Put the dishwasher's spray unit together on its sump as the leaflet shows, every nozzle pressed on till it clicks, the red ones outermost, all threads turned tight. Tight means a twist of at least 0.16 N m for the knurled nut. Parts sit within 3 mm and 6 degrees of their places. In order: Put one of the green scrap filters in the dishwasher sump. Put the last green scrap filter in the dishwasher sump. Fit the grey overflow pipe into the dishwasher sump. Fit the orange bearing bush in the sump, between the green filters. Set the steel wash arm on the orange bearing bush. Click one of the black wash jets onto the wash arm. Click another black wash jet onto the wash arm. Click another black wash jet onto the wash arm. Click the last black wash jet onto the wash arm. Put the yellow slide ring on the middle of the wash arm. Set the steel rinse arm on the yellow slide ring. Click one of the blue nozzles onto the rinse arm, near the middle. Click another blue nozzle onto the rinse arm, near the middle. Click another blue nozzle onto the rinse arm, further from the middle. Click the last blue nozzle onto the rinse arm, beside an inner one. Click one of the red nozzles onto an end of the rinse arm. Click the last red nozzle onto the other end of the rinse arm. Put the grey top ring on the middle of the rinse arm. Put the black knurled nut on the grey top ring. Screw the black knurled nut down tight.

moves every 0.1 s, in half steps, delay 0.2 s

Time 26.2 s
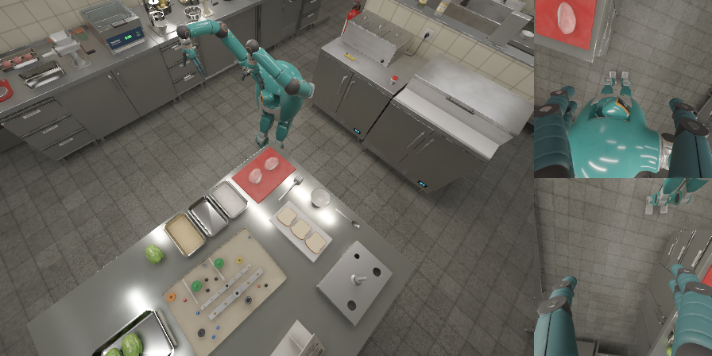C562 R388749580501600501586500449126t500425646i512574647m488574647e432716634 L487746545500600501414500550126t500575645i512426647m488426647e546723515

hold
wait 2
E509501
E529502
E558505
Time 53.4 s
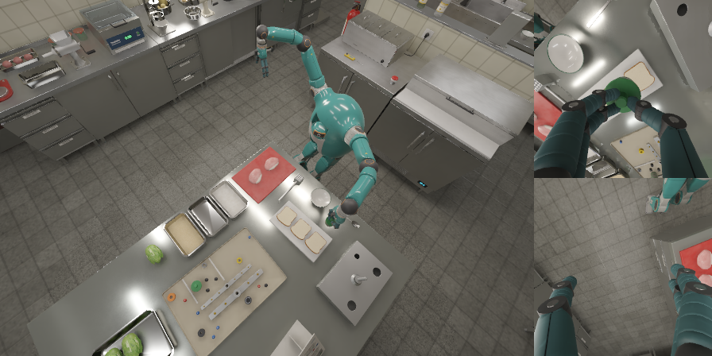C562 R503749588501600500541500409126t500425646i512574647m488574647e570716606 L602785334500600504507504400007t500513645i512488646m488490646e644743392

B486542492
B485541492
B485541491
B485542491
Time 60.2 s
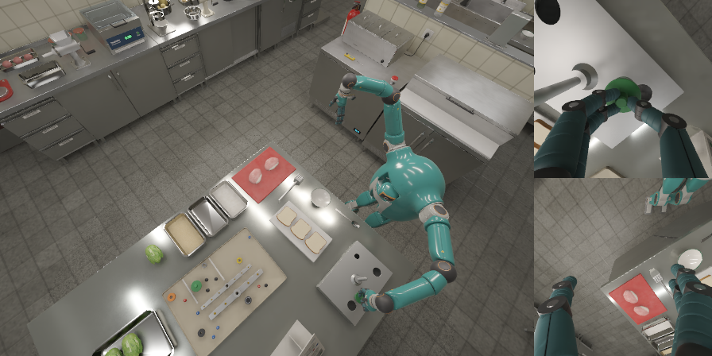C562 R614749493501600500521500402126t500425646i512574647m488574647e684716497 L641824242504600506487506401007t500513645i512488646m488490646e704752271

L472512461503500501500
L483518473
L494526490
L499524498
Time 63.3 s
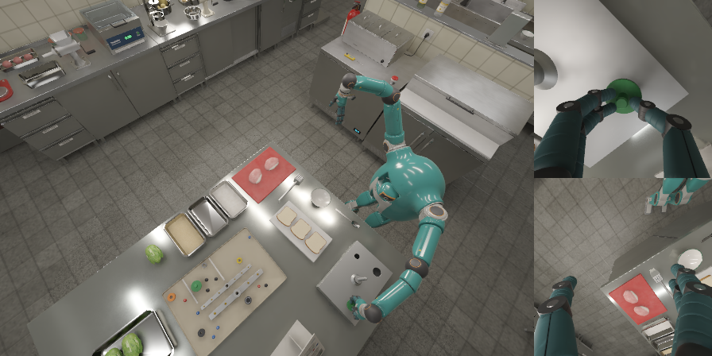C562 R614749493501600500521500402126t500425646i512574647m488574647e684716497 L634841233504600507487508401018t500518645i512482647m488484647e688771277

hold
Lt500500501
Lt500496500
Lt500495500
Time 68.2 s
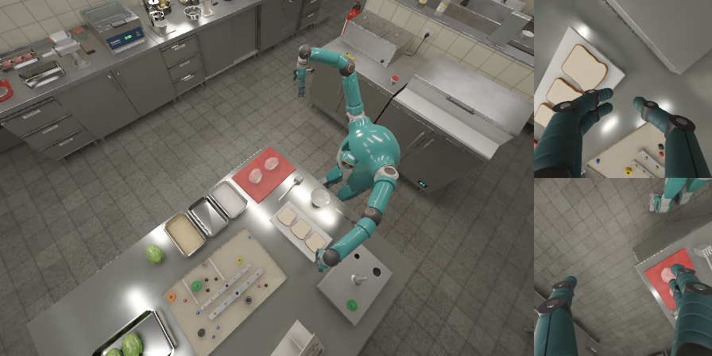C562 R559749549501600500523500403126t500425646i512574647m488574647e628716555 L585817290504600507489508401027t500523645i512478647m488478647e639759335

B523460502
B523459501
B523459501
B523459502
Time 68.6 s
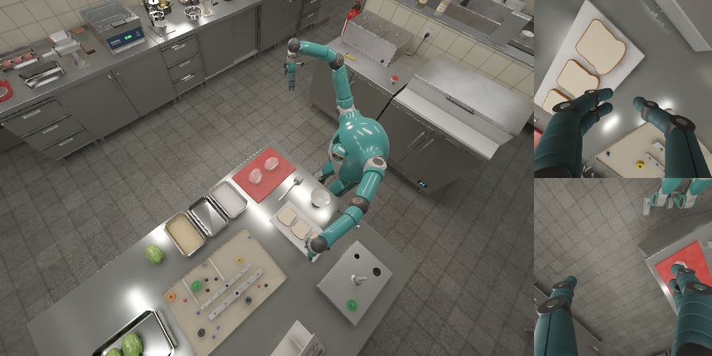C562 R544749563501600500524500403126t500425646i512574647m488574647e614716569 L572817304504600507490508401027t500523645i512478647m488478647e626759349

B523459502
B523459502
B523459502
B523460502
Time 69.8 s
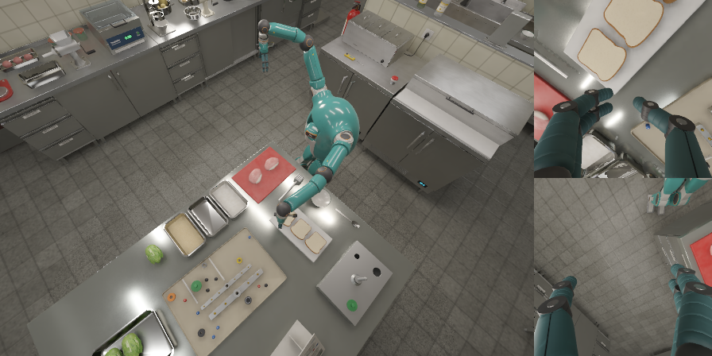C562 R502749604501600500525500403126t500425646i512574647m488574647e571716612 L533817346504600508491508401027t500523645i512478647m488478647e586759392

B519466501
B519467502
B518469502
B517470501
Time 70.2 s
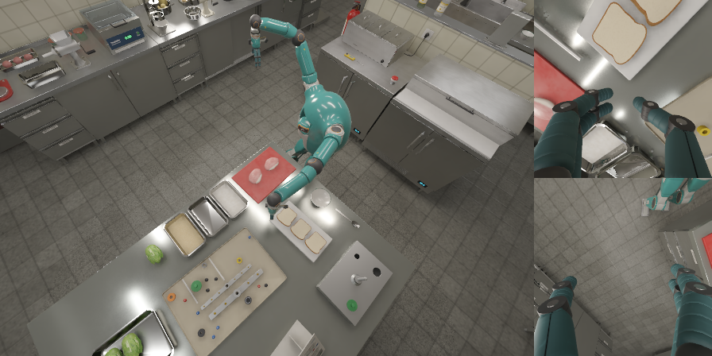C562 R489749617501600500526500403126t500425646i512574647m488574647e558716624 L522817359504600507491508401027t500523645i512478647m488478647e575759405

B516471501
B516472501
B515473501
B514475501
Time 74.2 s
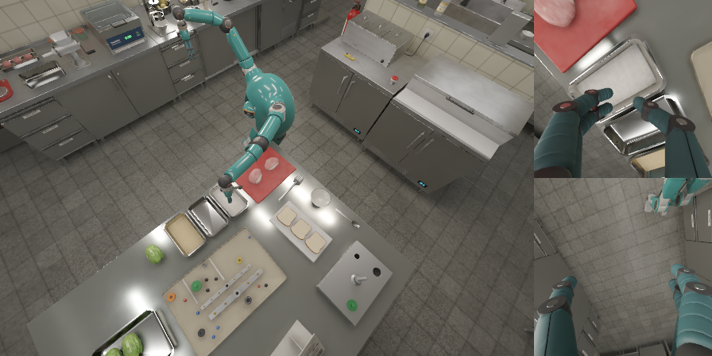C562 R372750625501600500546500411126t500425646i512574647m488574647e438716647 L459817380502600508513508401027t500523645i512478647m488478647e501760436

B549505518
B553505520
L499500498 B557506522
B561507523
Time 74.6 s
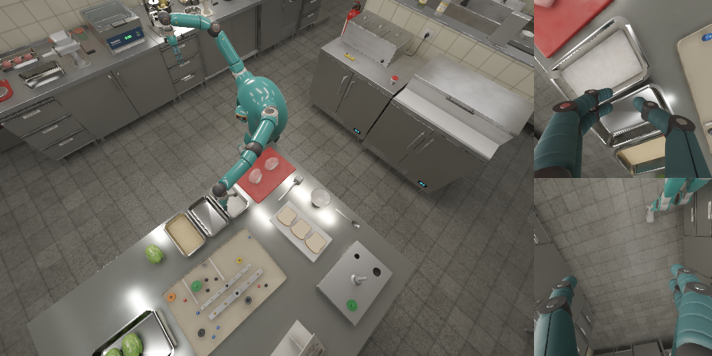C562 R353749608501600500550500413126t500425646i512574647m488574647e418716633 L452817367501600508518508402027t500523645i512478647m488478647e491759425

B565507524
B567507525
B570507526
B571508526
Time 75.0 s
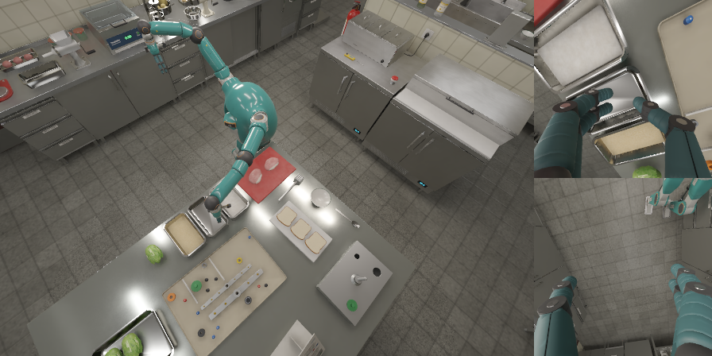C562 R329749582501600501556500417126t500425646i512574647m488574647e392716612 L444817349501600508524508403027t500523645i512478647m488478647e479760410

B572508527
B573508527
B574508527
B574508527
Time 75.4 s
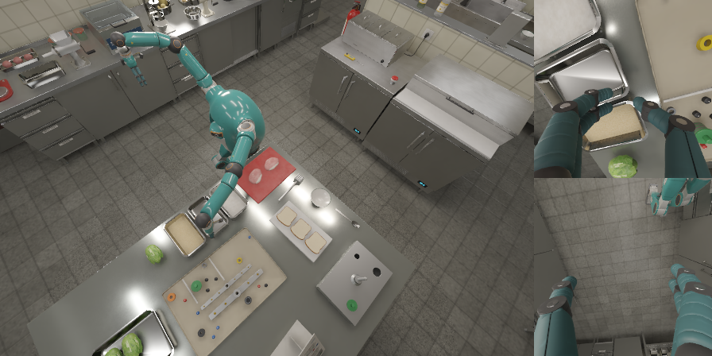C562 R303749550501600501562500422126t500425646i512574647m488574647e364716585 L436817327500600508532508406027t500523645i512478647m488478647e466760390

B573508527
B571508527
B570508526
B568508525
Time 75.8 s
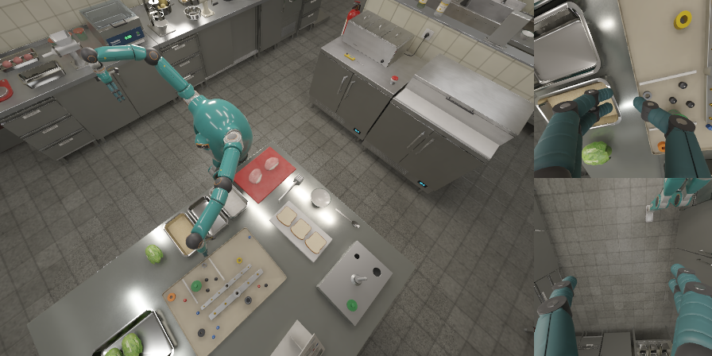C562 R278750515501600501568500427126t500425646i512574647m488574647e336716554 L430817303500600508540508408027t500523645i512478647m488478647e454760369

B565507524
B562506523
B558506522
B554506520
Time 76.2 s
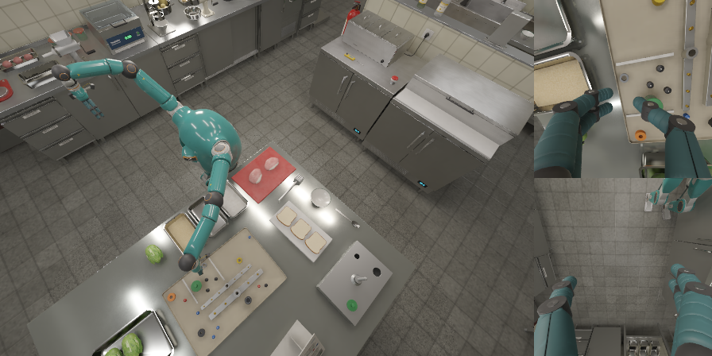C562 R259749480501600501574500433126t500425646i512574647m488574647e313716524 L426817281499600508546508412027t500523645i512478647m488478647e445760348

B550505519
B546505517
B541504515
B535503513
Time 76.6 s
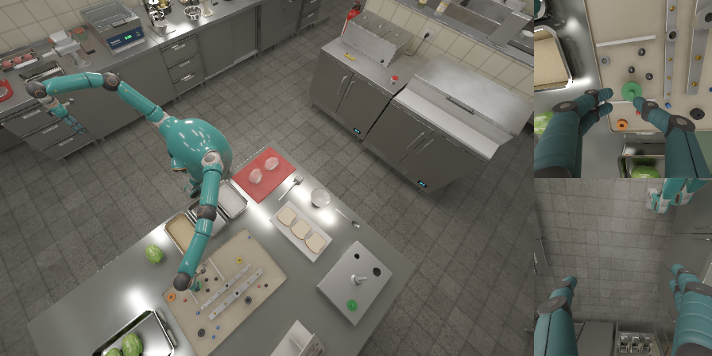C562 R245749451501600501578500437126t500425646i512574647m488574647e297716499 L424817263498600508552508415027t500523645i512478647m488478647e439760331

B529503511
B524502509
B518502507
B512501505
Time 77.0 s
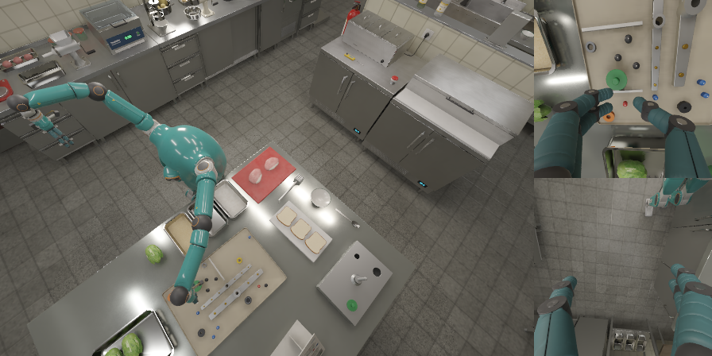C562 R236750432501600501580500441126t500425646i512574647m488574647e286716481 L423817251498600508555508417027t500523645i512478647m488478647e436760320

B506500502
hold
hold
hold
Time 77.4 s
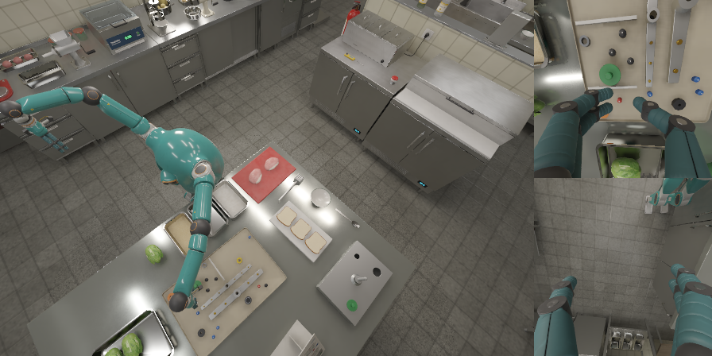C562 R234749425501600501581500442126t500425646i512574647m488574647e283716475 L423818246498600508557508418027t500523645i512478647m488478647e434760316

hold
hold
hold
hold
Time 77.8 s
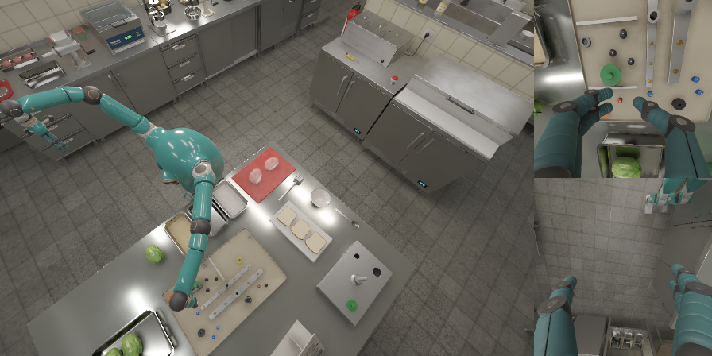C562 R234749425501600501581500442126t500425646i512574647m488574647e283716475 L423817247498600508557508418027t500523645i512478647m488478647e434760316

L496514513498500500500
L489532529496498499500
L486554538494498499500
L483568540494496501500
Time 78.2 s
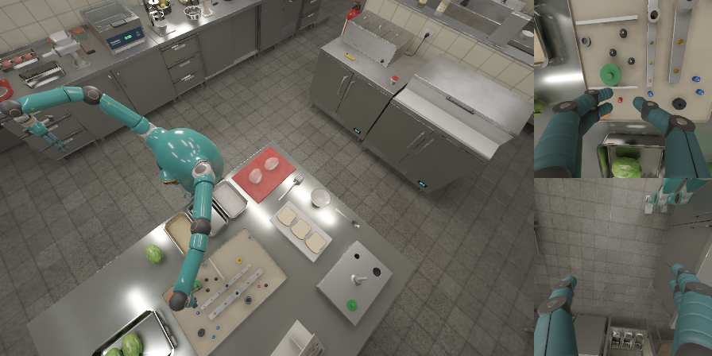C562 R234749425501600501581500442126t500425646i512574647m488574647e283716475 L422819248498600508557507418027t500523645i512478647m488478647e437758317

L487568532494496501500
L492552523
L496528512
hold
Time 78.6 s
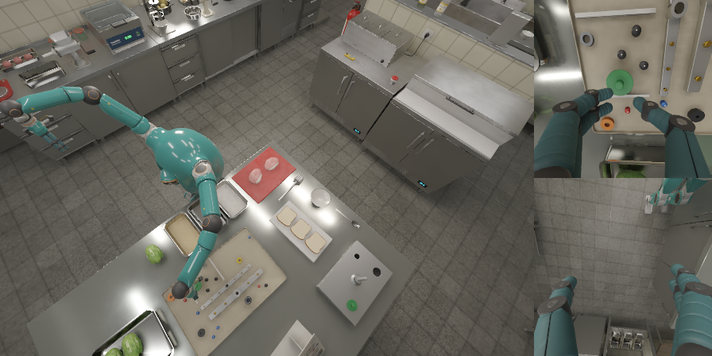C562 R234749425501600501581500442126t500425646i512574647m488574647e283716475 L419832256498600503559504419027t500523645i512478647m488478647e449756320

hold
hold
L502514502
L501526504
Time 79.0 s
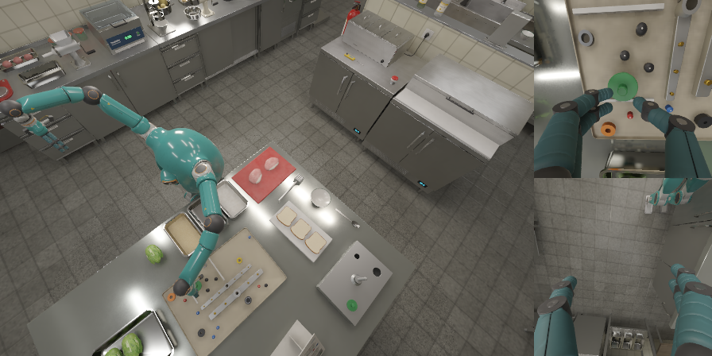C562 R234749425501600501581500442126t500425646i512574647m488574647e283716475 L419835257498600503559504419027t500523645i512478647m488478647e450756320

L501536504
L500538502
L500532500
L500518498
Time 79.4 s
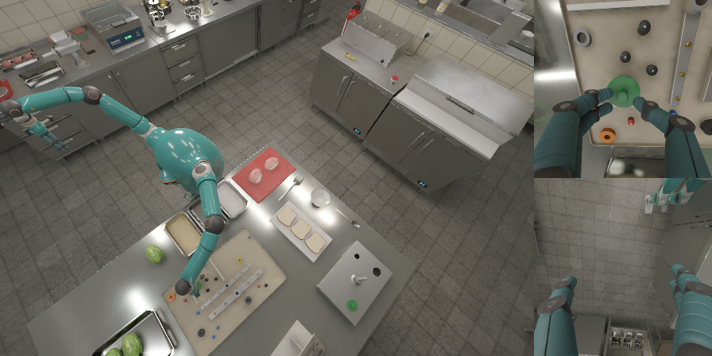C562 R234749425501600501581500442126t500425646i512574647m488574647e283716475 L419841258498600503559504419027t500523645i512478647m488478647e450758320

L500508500
hold
hold
hold
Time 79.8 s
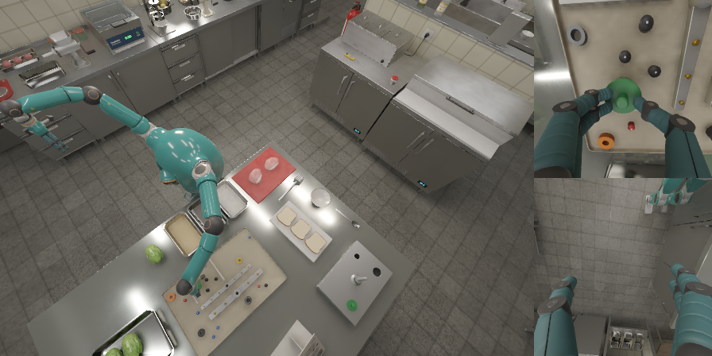C562 R234749425501600501581500442126t500425646i512574647m488574647e283716475 L419845258498600503559504419027t500523645i512478647m488478647e450760319

L502500500t500496501i500505500m500505500
L500496500
L500496500t500496500i500505500m500505500
Lt500494500i500505500m500505500
Lt500494500i500505500m500505500
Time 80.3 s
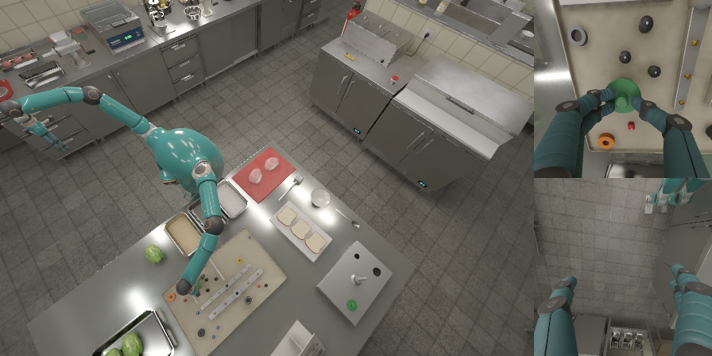C562 R234749425501600501581500442126t500425646i512574647m488574647e283716475 L419844258498600503559504419020t500520646i512482647m488482647e450760319

Li500505500m500505500
Lt500495500i500505500m500505500
Lt500499500i500501500m500505500
L500498500t500497499i500502499m500501499
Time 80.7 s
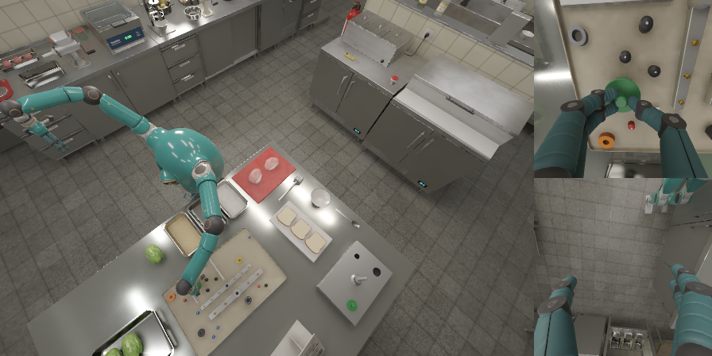C562 R234749425501600501581500442126t500425646i512574647m488574647e283716475 L419844258498600503559504419011t500515646i512486647m488487647e450760319

L500490500t500493497i500505498m500504498
L500480500t500489495i500508497m500506497
L500462500t500491496i500507497m500505498
L500446500m500506498
L502430500
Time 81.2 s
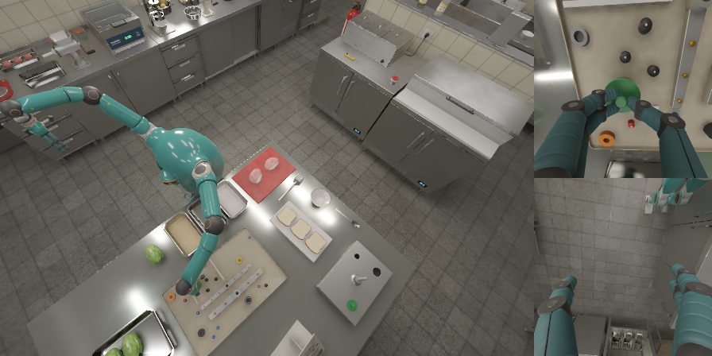C562 R234749425501600501581500442126t500425646i512574647m488574647e283716475 L419842258498600503559504419008t500513646i512487647m488488646e450759320

L502420500i500507497e502466511
L500416500
L500416502
L500416500
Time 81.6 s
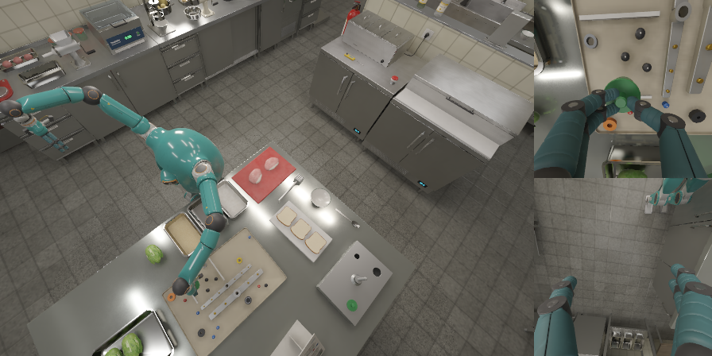C562 R234749425501600501581500442126t500425646i512574647m488574647e283716475 L419830258498600503559504419008t500513645i512487647m488488646e452753322

L500420500
L500450500
hold
hold
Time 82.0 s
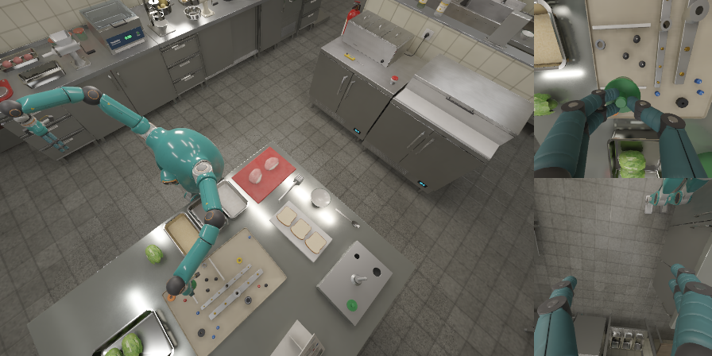C562 R234749425501600501581500442126t500425646i512574647m488574647e283716475 L419810258497600503559504419008t500513645i512487646m488488646e452748324

hold
hold
B499500500
B497500500
B494500500
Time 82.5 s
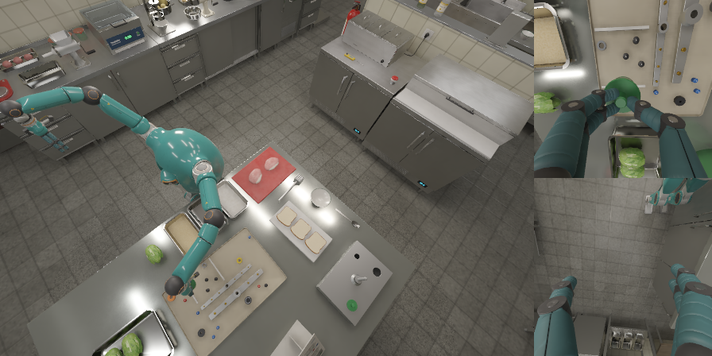C562 R234749425501600501581500442126t500425646i512574647m488574647e283716475 L419808258498600503559504419008t500513645i512487646m488488646e451747324

B493500499
B492501499
B491501499
B490500500
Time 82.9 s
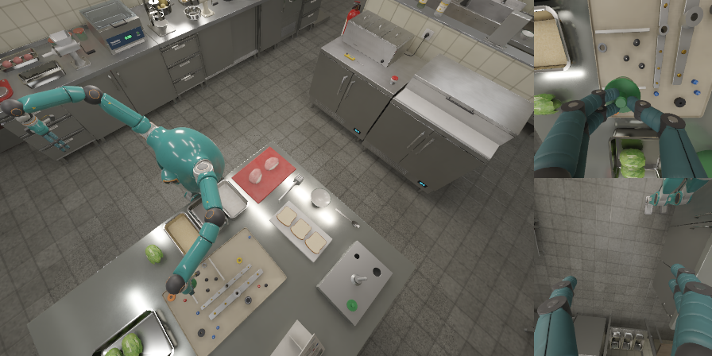C562 R235749427501600501581500442126t500425646i512574647m488574647e284716477 L420808259498600503559504419008t500513645i512487646m488488646e452747325

B490500500
B491500500
B492500499
B494501499
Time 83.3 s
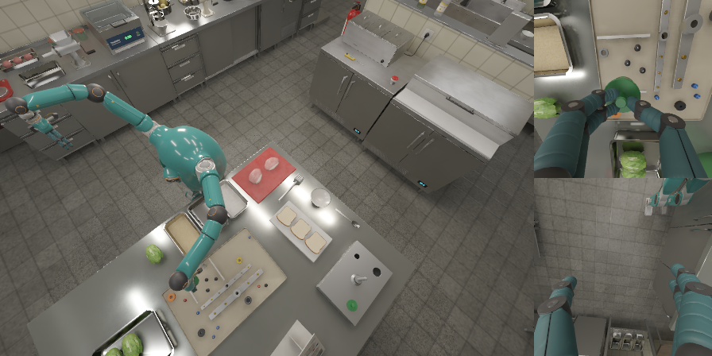C562 R238749430501600501581500442126t500425646i512574647m488574647e286716480 L423808262498600503559504419008t500513645i512487646m488488646e455747329

B497501500
L500500500
hold
hold
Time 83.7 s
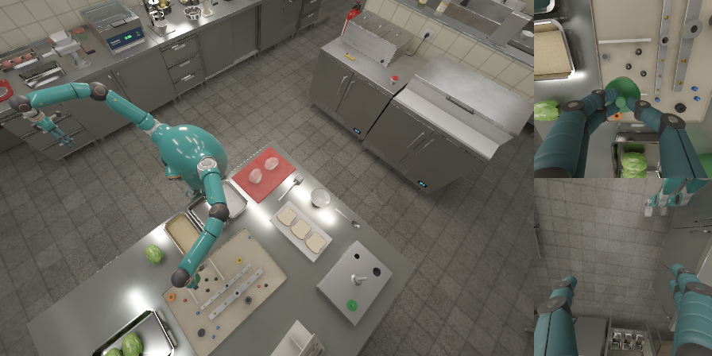C562 R239749433501600501581500441126t500425646i512574647m488574647e288716482 L424808265498600503558504419008t500513645i512487646m488488646e456747330

hold
hold
hold
hold
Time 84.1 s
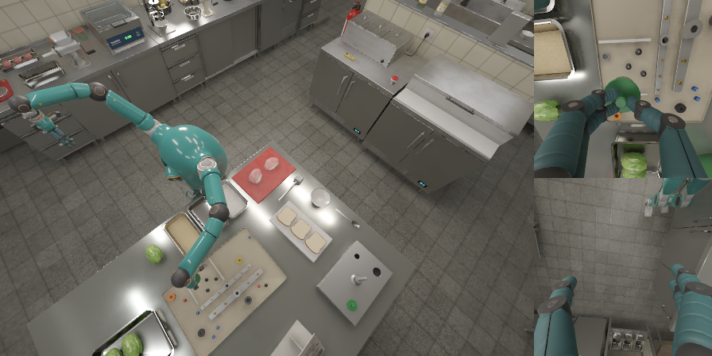C562 R239749433501600501581500441126t500425646i512574647m488574647e288716482 L424808265498600503558504419008t500513645i512487646m488488646e456747330

hold
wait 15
B499500500
B496500500
B493500500
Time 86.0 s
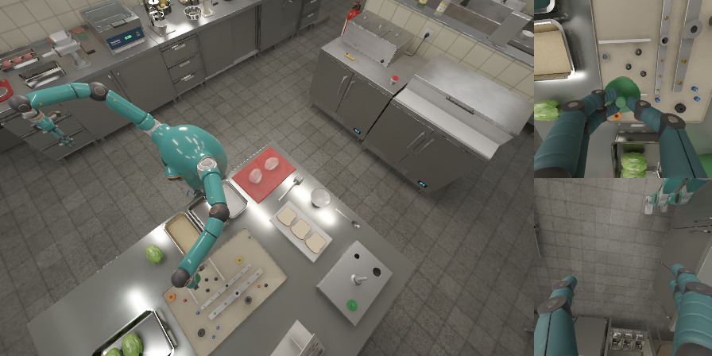C562 R239749433501600501581500441126t500425646i512574647m488574647e288716482 L424808265498600503558504419008t500513645i512487646m488488646e457747330

B491500500
B492500500
B493500500
hold
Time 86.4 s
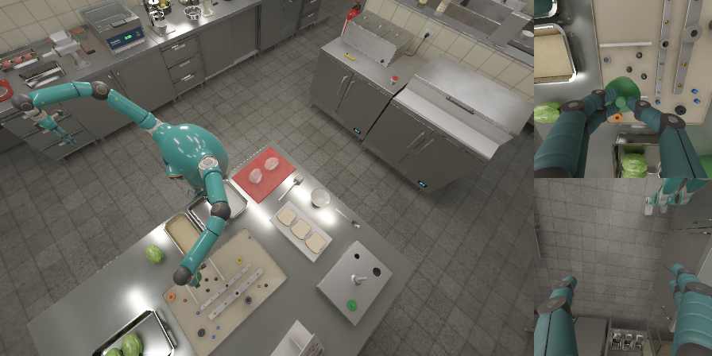C562 R241749435500600501581500441126t500425646i512574647m488574647e290716484 L426808267498600503558504419008t500513645i512487646m488488646e458747332

B507501500
B515501501
hold
hold
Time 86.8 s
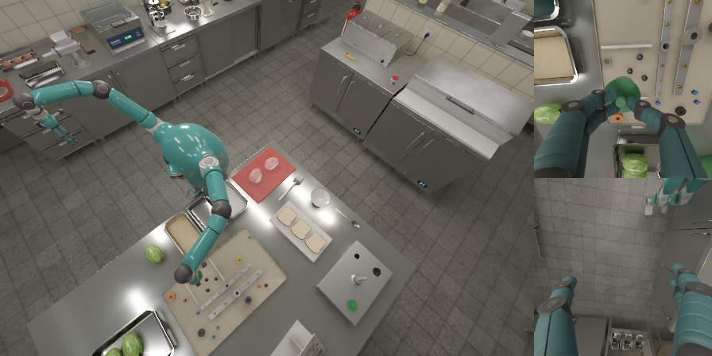C562 R241749436500600500581500441126t500425646i512574647m488574647e290716485 L426807267497600503558504419008t500513645i512487646m488488646e458747333

hold
hold
hold
hold
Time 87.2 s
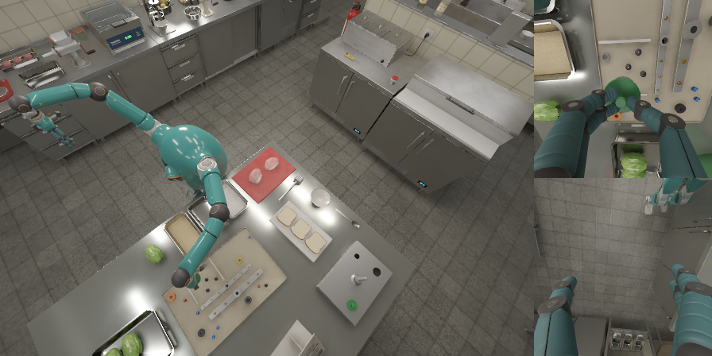C562 R240749433500600501581500442126t500425646i512574647m488574647e288716482 L425807265498600503559504419008t500513645i512487646m488488646e457747331

Lm500507497
hold
hold
hold
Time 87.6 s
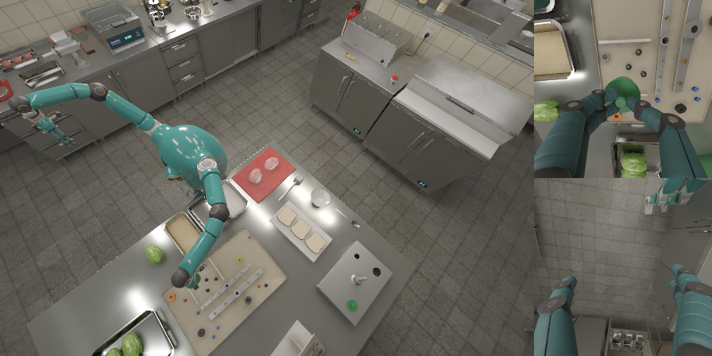C562 R239750433501600501581500442126t500425646i512574647m488574647e288716482 L424808265498600503558504419008t500513645i512487646m488489646e457747331

hold
hold
hold
hold
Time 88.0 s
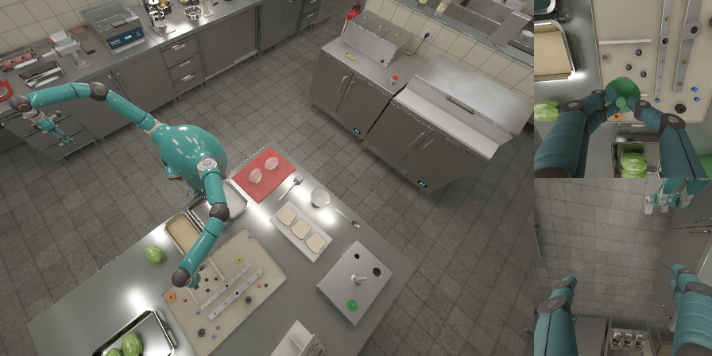C562 R239749433501600501581500441126t500425646i512574647m488574647e288716482 L424808265498600503559504419008t500513645i512487646m488489646e457747331

hold
B500498500
B499493500
B497485500
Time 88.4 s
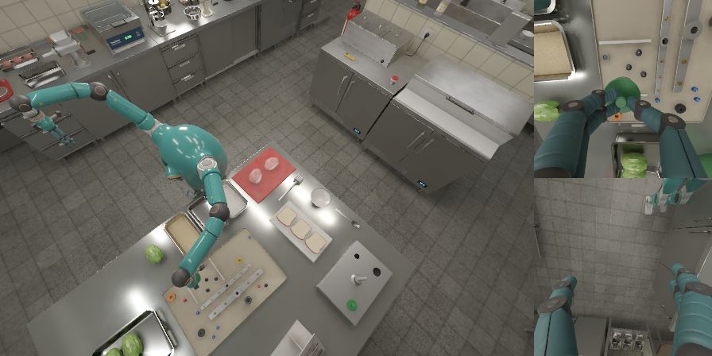C562 R239749433501600501581500441126t500425646i512574647m488574647e288716482 L424808265498600503558504419008t500513645i512487646m488489646e457747331

B495478500
B495472500
B494469500
B494470500
